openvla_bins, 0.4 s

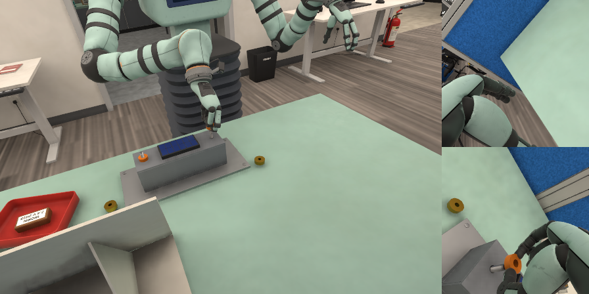R -29 -46 626, -8 84 53, 41 52 -75, 8, tips 14 25 90, 15 54 91, 5 38 53. L 356 -316 764, 9 79 60, -40 -52 75, 81, tips 13 10 103, 18 -89 104, 3 -90 105. Base. Camera 1293, -9 -79 -60

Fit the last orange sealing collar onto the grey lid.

127 128 128 128 128 128 17 128 126 130 128 130 129 128 128 129 128 128 128 128 128 128 255 128 128 128 128 128 128 128 128 128 128 128 128
